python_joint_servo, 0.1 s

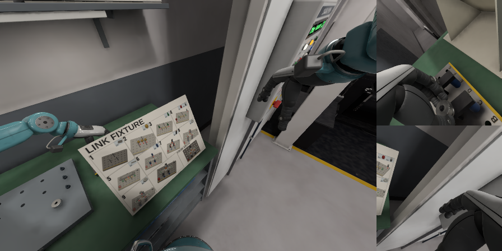R joints 89 48 -44 131 74 -115 68, 405 -208 358, 0 0 -100, 100 0 0, 96, tips 15 -12 123, 21 106 124, 4 106 125. L joints 63 76 -71 92 104 -46 -39, 476 397 88, 0 0 -100, -73 69 0, 24, tips 16 -27 124, 24 -66 125, 6 -66 125. Torso joints 356. Base. Camera 134 2 556, 72 2 -69, 3 -100 0
right.servo_j([1.547, 0.831, -0.775, 2.283, 1.295, -2.010, 1.190])
right.gripper.move(0.096)
right.move_thumb(0.015, -0.012, 0.123)
right.move_index(0.021, 0.106, 0.124)
right.move_middle(0.004, 0.106, 0.125)
left.servo_j([1.094, 1.319, -1.245, 1.600, 1.822, -0.804, -0.677])
left.gripper.move(0.024)
left.move_thumb(0.016, -0.027, 0.124)
left.move_index(0.024, -0.066, 0.125)
left.move_middle(0.006, -0.066, 0.125)
torso.move(0.356)
base.move(0.000, 0.000, 0.000)

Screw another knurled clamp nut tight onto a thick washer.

right.servo_j([1.540, 0.835, -0.777, 2.285, 1.291, -2.005, 1.188])
left.servo_j([1.145, 1.200, -1.241, 1.372, 2.025, -1.077, -1.191])
left.gripper.move(0.004)
left.move_thumb(0.018, -0.058, 0.112)
left.move_index(0.022, -0.052, 0.121)
left.move_middle(0.005, -0.052, 0.119)
torso.move(0.358)
